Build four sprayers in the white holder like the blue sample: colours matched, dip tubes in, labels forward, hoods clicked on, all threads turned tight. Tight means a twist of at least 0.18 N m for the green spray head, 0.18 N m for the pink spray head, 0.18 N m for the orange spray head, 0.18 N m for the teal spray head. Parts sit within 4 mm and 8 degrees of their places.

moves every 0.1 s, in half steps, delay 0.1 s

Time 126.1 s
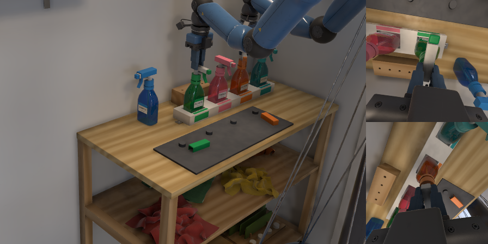C527 R578655721500600501597500474017e637609668 L528655671500600500428500431017e570606603

R500500498498614500500
R500500498496614500500
R500500498498614500500
R500500498498614500500
R500500498498612500500
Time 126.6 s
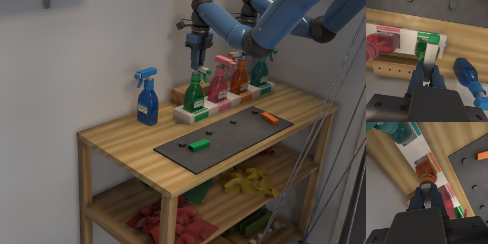C527 R577655720500600501512501401017e637609668 L528655671500600500428500431017e570606603

R500500498498604500500
R500500498498588500500
R502500498498552500500
R502500498498518500500
hold
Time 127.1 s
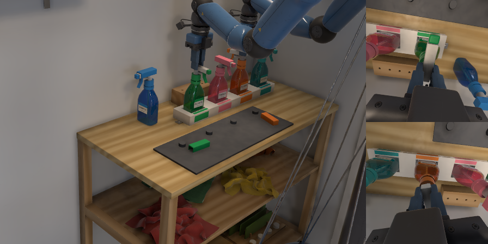C527 R578655720500600500451500413017e637610668 L528655671500600500428500431017e570606603

hold
R500500500498500498512 L500500498500500500512
hold
hold
hold
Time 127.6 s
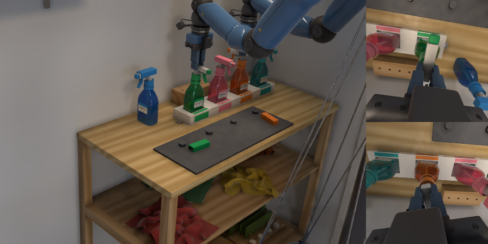C527 R577655720500600500451500413019e637609668 L528655671500600500428500431019e570606603

hold
R500498500500500500500
R500488500500492500513 L502488500500492500513
R500472498500480500500 L502472500500480500500
R500468500500452500500 L500470500500452502500
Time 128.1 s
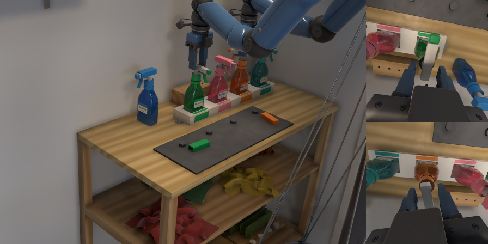C527 R578651720500600500461500408042e636609668 L528651671500600500436500423042e570606603

R500482500500414500500 L500484500500416500500
R500496500500392500500 L500496500500392500500
R500500500500384500500 L500498500500384500500
R500500500500382500500 L500500500500382500500
R500500500500382500500 L500500500500382500500
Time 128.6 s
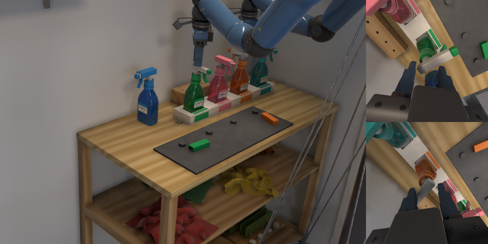C527 R578650720500600500550500414042e636609668 L528650671500600500523500403042e570606604

R500500498500384500500 L500500500500382500500
R500500498498384500500 L500498500500382500500
R500500500498382500500 L500498500500384500500
R500498500500382500500 L500500500500384500500
R502498500500382500500 L500500500500382500500
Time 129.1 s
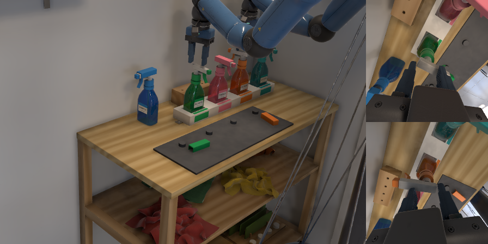C527 R577650720500600500600500507042e636609668 L528650671500600500597500477042e570606604

R502500500500382500500 L502500498500382500500
R500500500500384500500 L502500498500384500500
R500500500500384500500 L500500500500382500500
R500500500498382500500 L500500500500382500500
R500500500498382500500 L500500500500382500500
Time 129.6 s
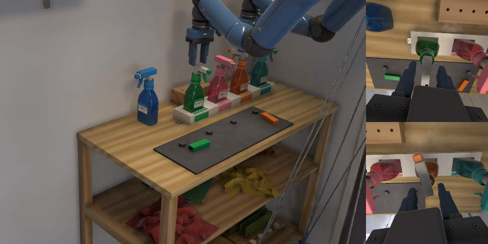C527 R578651720500600500527500596042e636609669 L528650671500600500554500584042e570606604

R500498500500382500500 L500500500500382500500
R500500498500384500500 L500498500502384500500
R500500498500384500500 L500498498502384500500
R500500500500382502500 L500500498500382500500
R502498500500382502500 L500500500500382500500
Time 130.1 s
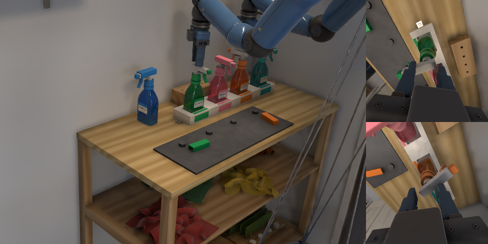C527 R577651720500600500425500567042e636609669 L528650671500600500448500585042e570606604

R502498500500384500500 L502500500500384500500
R500500500500384500500 L502500500500384500500
R500500500500382500500 L500500500500382500500
R500500500500386500500 L500498500500386500500
R500500498500392500500 L500498500500392500500
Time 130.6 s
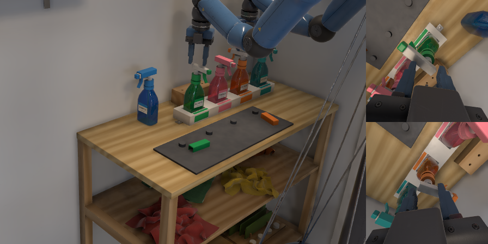C527 R578651720500600500406500465042e636609669 L528650671500600500400500493042e570606604

R500500498500416500500 L500500500500418500500
R500498500500460500500 L500500498500460500500
R500498500
hold
hold
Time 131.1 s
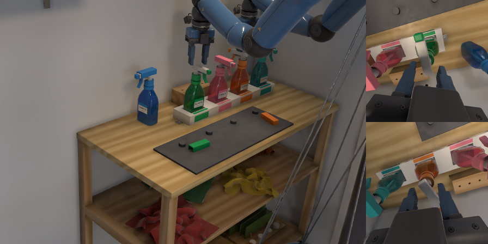C527 R578651720501600500420500440042e636609669 L528651671500600500406500466042e569606604

R500518500 L500516500
R500532500500500500472 L500532500500500500472
R502524500 L500524500
hold
L502500500
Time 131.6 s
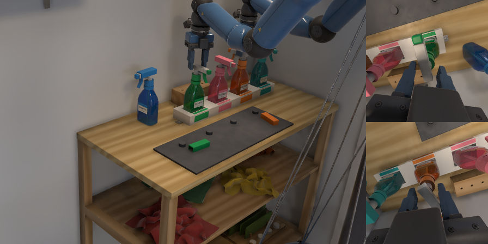C527 R578655720501600500420500440028e636609668 L528655671500600500406500466031e570606603

hold
hold
R500498498500506500500 L500500498500508500500
R498498500500536500496 L500500500500540500496
R500500500500570500500 L500500500500574500500
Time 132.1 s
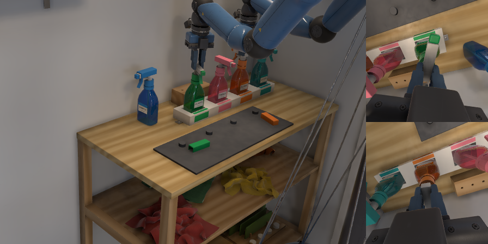C527 R578655720501600500413500450017e636609668 L528655671500600500402500479017e570606603

R500500500500592500500 L500500500500598500500
R500498500502602500500 L500500498500610500500
R500498500502608500500 L500500498500616500500
R502498498500610500500 L500500498500616500500
R502498500500608500500 L500500500500616500500
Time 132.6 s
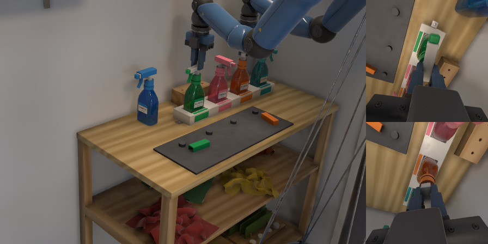C527 R577655720499600500414499551017e637609668 L528655671500600500439500579017e570606603

R502498500500608498500 L500500500500618500500
R502498498500608498500 L500500500500618500500
R502498498500608498500 L500500498500616500500
R502500498500608498500 L500500498500616500500
R502498500498604498500 L502500498500616500500
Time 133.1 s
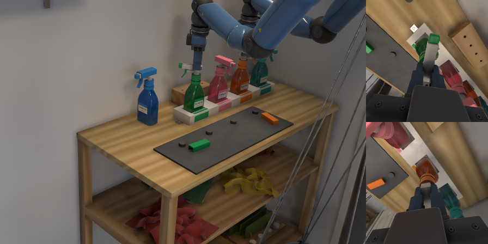C527 R577655720499600500499500600017e637610668 L528655671500600500544500590017e570606603

R502498500498584498500 L502498500500616500500
R502498498498558498500 L502498500500616500500
R502498498500536498500 L500498500498618500500
R502498498500520498500 L500498498500618500500
R502498498498512498500 L502498498500616500500
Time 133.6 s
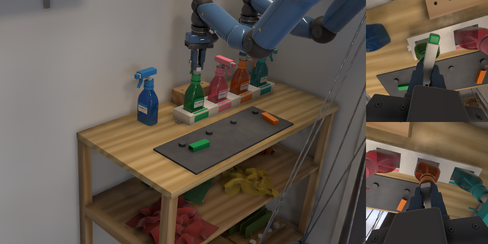C527 R577655721499600500536500593018e637610668 L528655671500600500599500512017e570606603

L502498498500616500500
L500498498500616500500
L500498498500616500500
L502498498500616502500
L502498498500618502500
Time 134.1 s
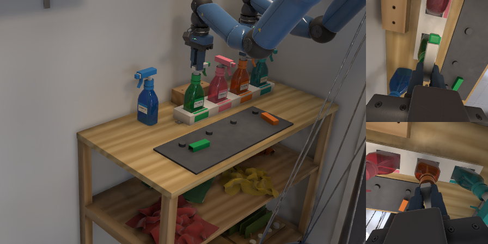C527 R577655721500600500538500592018e637609668 L528655671500600500556500417017e570607603

L500498500500618500500
L500498500500612500500
L500498498500590502500
L502498498500562502500
L500498498500538500500
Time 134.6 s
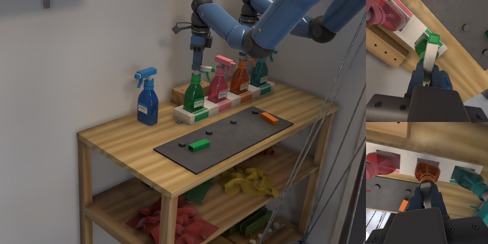C527 R577655721500600500538500592018e637609668 L528655671500600500470500405017e570606603

L500498500500522500500
hold
hold
R502498498500502498510 L502498498500504500510
hold
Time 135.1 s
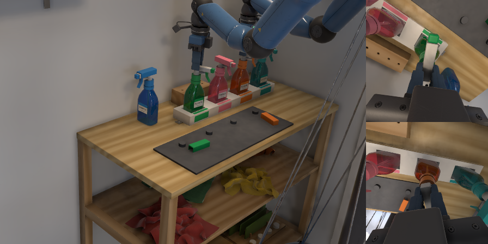C527 R577655720500600500538500592018e637609668 L528655671500600500462500407020e570606603

hold
hold
hold
R500500500500500500500
R498496500 L500496500
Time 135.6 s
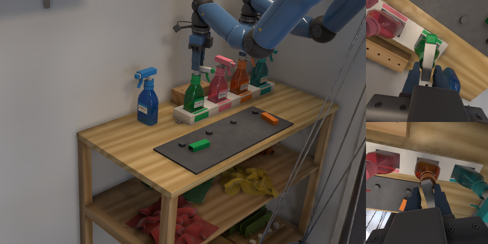C527 R578655720500600500539500592028e637609668 L528655671500600500461500408027e570606603

R500474498500498500500 L500472498500498500500
R500454494500492500500 L501452490500494500500
R507460468500466500500 L501462458500480500500
R513482439500438502518 L504492420500466500519
R523510414500416502500 L508526396500456500500
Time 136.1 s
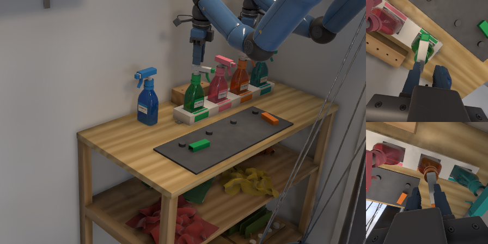C527 R579648714500600500515500599028e638611665 L529649662500600500475500403027e572610597

R530530402500402500500 L511556387500450500500
R536550405502398500500 L513574391500446500500
R541564415500396500500 L512582397500446500500
R544572425500396498500 L512586401500448500500
R546576429500396500500 L512588403498448500500
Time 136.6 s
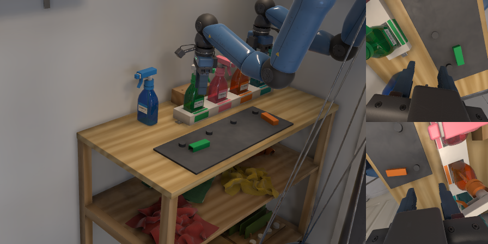C527 R589662689500600501427499569046e655620647 L532668632500600501524501403046e584621573

R546578431500396500500 L512590407498448500500
R546578431500394500500 L511590409500448500500
R545580435500396498500 L510578423500456502500
R543580439498400498500 L508560445500466502500
R536570451498416500500 L504534470498482500500
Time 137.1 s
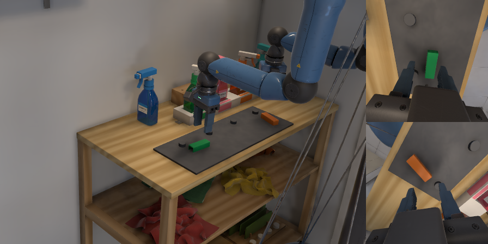C527 R602686670501600500405501470046e673623636 L535691610500600500564500424046e596623560

R525554466500436502500
R513528483500464500500 L498500502500500500500
hold
R500500500
hold
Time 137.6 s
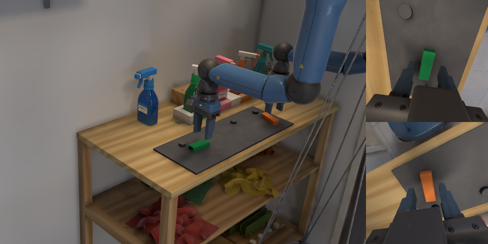C527 R605691667500600500414500449046e677622634 L534692610500600500565500424046e596623560

R500502500 L502502498
R498522502 L502522498
R498544502498502502500 L500542498
R498548502 L498546500
R498540500500500500471 L498538500498500502471
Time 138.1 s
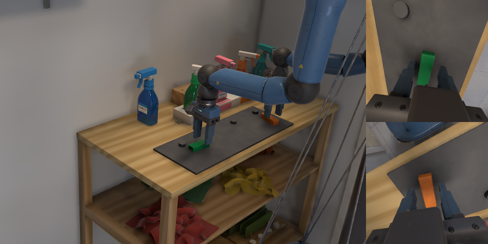C527 R604699667500600499413499450046e675622635 L535699609500600500565500424046e595623560

R498522500 L500522500
R500506500
hold
hold
hold
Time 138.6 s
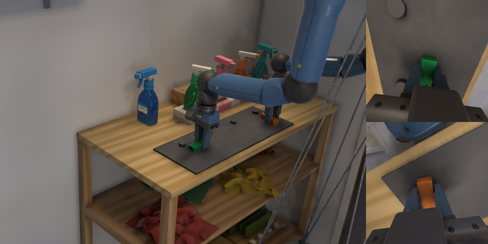C527 R604702667500600499414500450025e675622635 L535702609499600499565500424025e595622561

R500494500500504500500 L500494502500498500500
R496468504500522500500 L498468506502484500490
R491436511500544500500 L497436514502464500500
R479412532500572500500 L497412538500438500500
R466400551500594500500 L495402564500418498500
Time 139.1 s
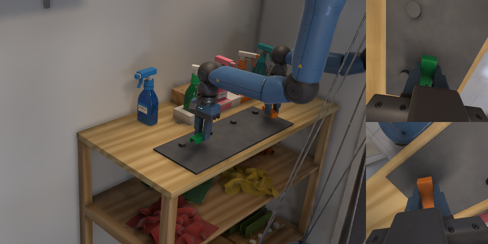C527 R602689670499600500402499481025e674623636 L534689613499600500583501444025e595622561

R455398565500604500500 L489402581500410498500
R450404572500606500500 L487408589500410498500
R448408576500608500500 L488412593500410500500
R450410578500608500500 L490414594500410500500
R451414582500606500500 L490416596500408500500
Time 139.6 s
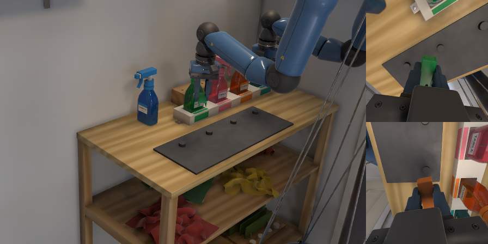C527 R587661692499600501439499579025e656620647 L531662640499600499594501534025e582620577

R453420587498606500500 L490420600502408500500
R456432597498608500500 L492432606502410500500
R464448603498604500500 L493446610502412498500
R479476593500586498500 L494472598500426500500
R492500574500566498500 L498492574500444500500
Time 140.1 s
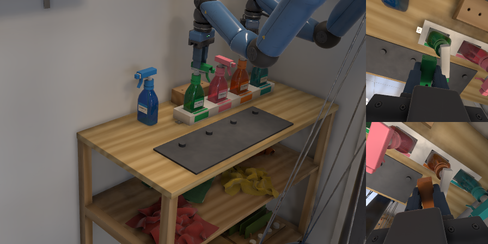C527 R578647715500600500519500598025e637610666 L529648665500600499548501588025e571608600

R499506540500536500500 L501500538502468500500
L501500510
hold
R500498494502500500500
hold
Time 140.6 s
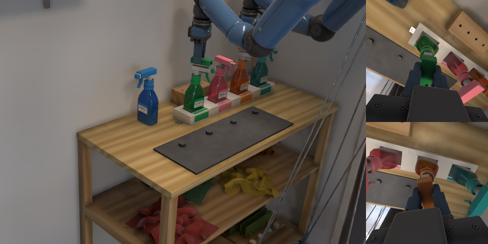C527 R578648720500600500535500594025e636609669 L529648670500600500535500594025e570606604

hold
hold
hold
R502500500
hold
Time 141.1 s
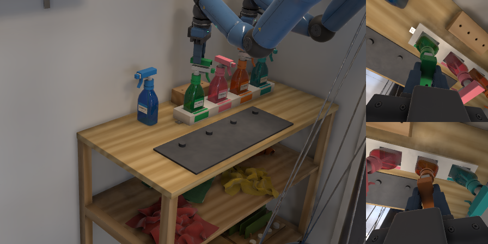C527 R578649721500600500535500594025e636609669 L529649671500600500535500594025e570606604

R500498500 L500500500
hold
hold
hold
R498510500500498500500
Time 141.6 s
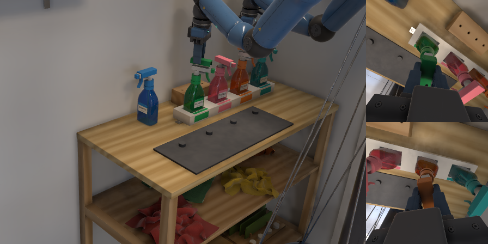C527 R578648721500600500535500594025e636609669 L529649671500600500535500594025e570606604

R496518500500494500500
R496520500
R498516500
R502514498
R504512498
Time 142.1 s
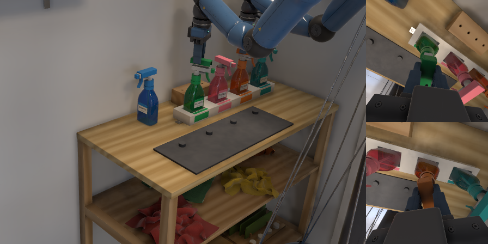C527 R578654721500600500533500595025e636609669 L529649671500600500535500594025e570606604

R504514498
R502520498
R502528498
R502536498
R502538498
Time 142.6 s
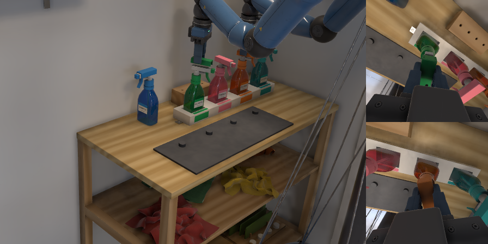C527 R578655721499600501533499595025e637609668 L530648670500600500535500594025e570606604

R500534500
R500522500
R500508498
R500498498498504498500
R502492498498508500500
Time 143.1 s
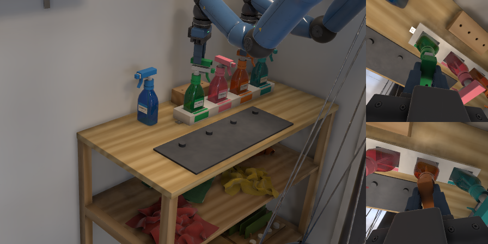C527 R578655721500600500534500594025e637609668 L529649671500600500535500594025e570606604

R502490498498508500500
hold
hold
hold
hold
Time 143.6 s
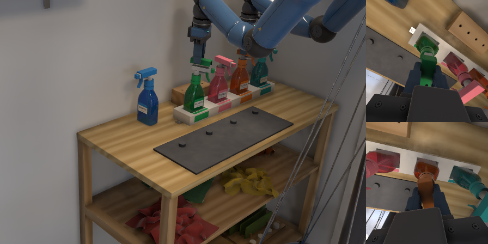C527 R578653721500600500537500593025e637609668 L529648671500600500535500594025e570606604

L498508500500498500500
L496516500500496500500
L496520500
L498518500
L502514498
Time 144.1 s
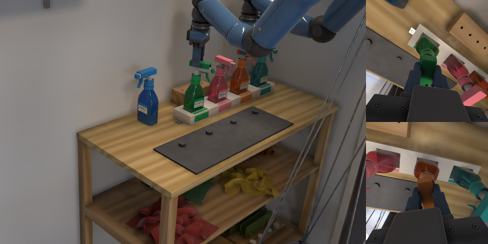C527 R578653721500600500537500593025e637609668 L528653671500600500534500594025e570606604

L506510498
L504514498
L502520498
L500526498
L500534496
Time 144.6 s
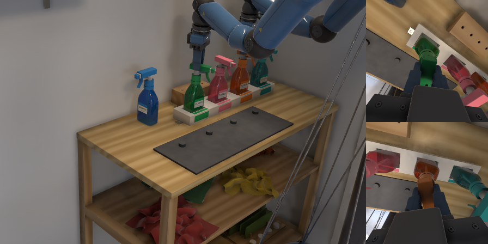C527 R578653721499600501537500593025e637609668 L529655671499600500534500594025e570606603

L500536496
L500534498
L500520498
L500506498
L500496498500504500500
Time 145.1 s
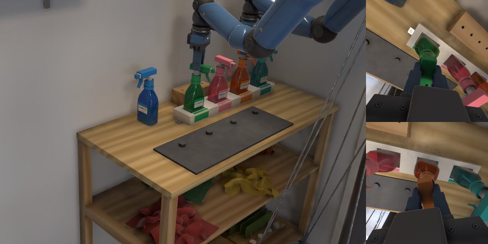C527 R578653721499600500537500593025e637609668 L529655671500600500534500594025e570607603

L500490498500508500500
L500488498
hold
L502494498500502500500
hold
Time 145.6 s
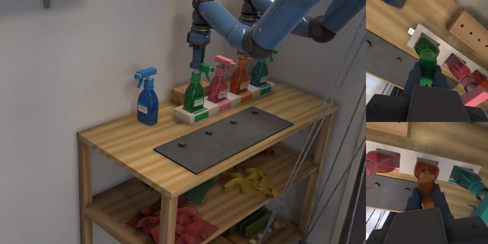C527 R578653721500600500537500593025e637609668 L529653671500600500537500593025e570607603

L500500500
hold
hold
R500502498498518500500 L500504498500518500500
R500506498498536500500 L500506498500536500500
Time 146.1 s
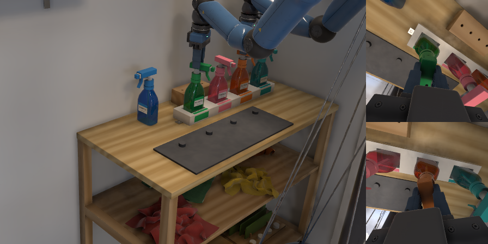C527 R578654721500600500542500591025e636609668 L529654671500600500542500591025e570606603

R502506498498542498500 L500506498500542500500
R500506498498542498500 L500506498500540500500
R500506498498540498500 L500504500500538500500
R500504498498536500500 L500504500500536500500
R502504498498524500500 L500504500500524500500
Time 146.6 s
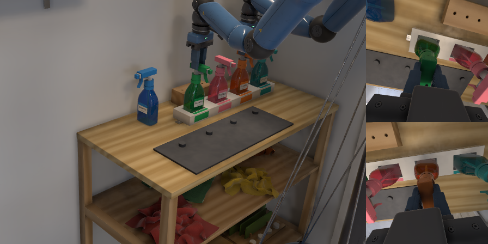C527 R578654721500600500571500571025e637609668 L529654670500600500571500571025e570607603

hold
hold
R500500500498500500500 L500500500500500500500
hold
hold
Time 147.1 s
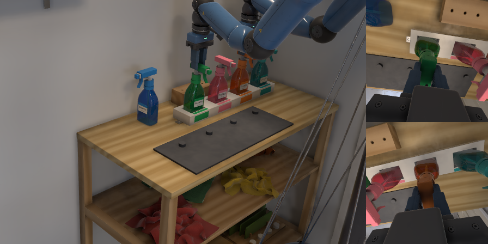C527 R578654721500600500573500569025e637609668 L529654670500600500572500569025e570607603

hold
R500500500500500500510 L500500500500500500510
R500500500500500500509 L500500500500500500509
R500500500500502500500
hold
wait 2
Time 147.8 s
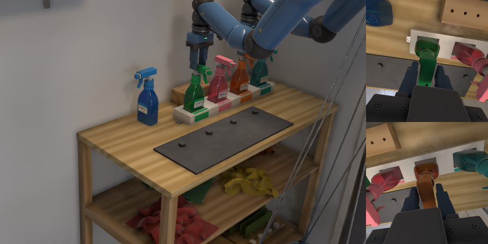C527 R578654721500600500573500568034e637609668 L529654670500600500572500569034e570607603

R500498498 L500498500
R500480498500504500500 L500478500500504500500
R502456498 L500456498
R519442491505502506500 L492458473500496500500
R538438479513504515536 L481474442500488500536
R561442465518504520500 L469496413500482500500
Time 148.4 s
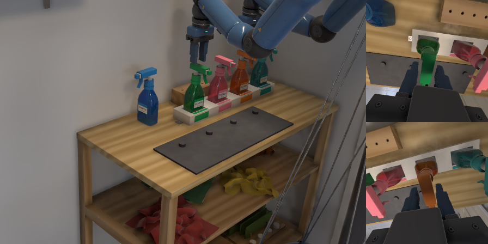C527 R580645720496600503575501567034e641612665 L527647667500600500572500570034e570608600

R576446456522504522500 L460514392500476500500
R570458457518504520500 L459528386498474500500
R555470468515504515500 L459534388498476500500
R531484484507502509500 L464534405500480500500
R510496495 L472528427500484500500
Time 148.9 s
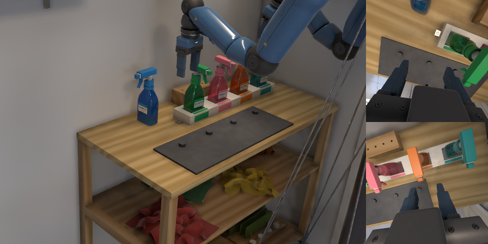C527 R597633710479596520577503564052e657620651 L517652638500600501555499584070e572616583

L483516461498490502500
R500502502 L493506487
hold
hold
hold
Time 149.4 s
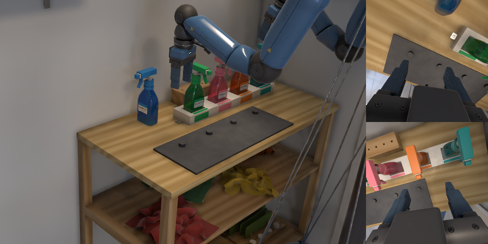C527 R597633710479596520577504564070e657620651 L513655630500600500550500587070e573617580

hold
hold
R498500498 L498498498
hold
hold
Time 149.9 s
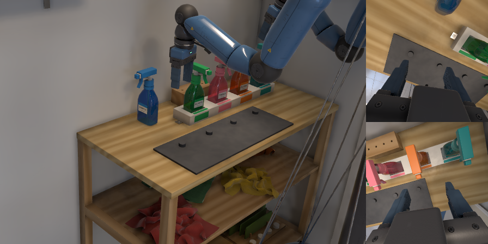C527 R597633709479596520577504564070e657620651 L513655630500600500550500587070e573617580

hold
hold
hold
hold
hold
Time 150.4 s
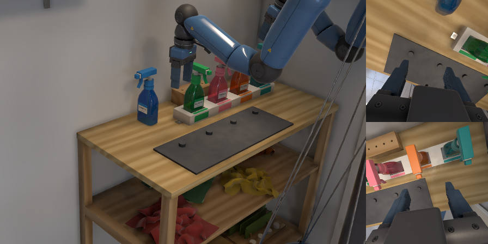C527 R597633709479596520577504564070e657620651 L513655630500600500550500587070e572617580

hold
hold
hold
hold
hold
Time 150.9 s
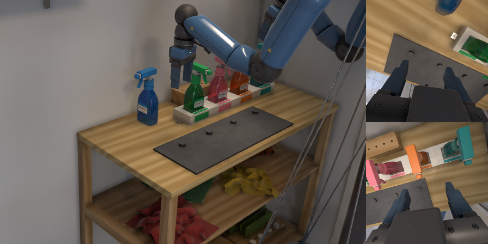C527 R597633709479596520577504564070e657620651 L513655630500600500550500587070e573617580

done
